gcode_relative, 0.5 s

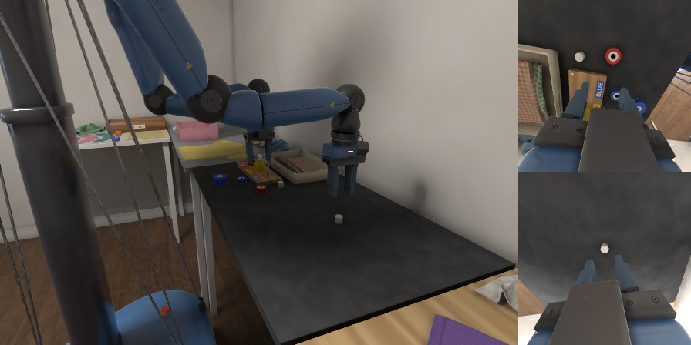R 563 -253 863, 0 0 -100, 100 0 0, 38. L 456 71 872, 0 0 -100, -100 0 0, 56. Base. Camera 135 -847 1151, 31 89 -32, 94 -33 -1

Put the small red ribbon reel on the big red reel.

T2 G91 G1 X-8.5 Y-38.4 Z-18.1 A0.3 B0.0 C0.0 S52.8
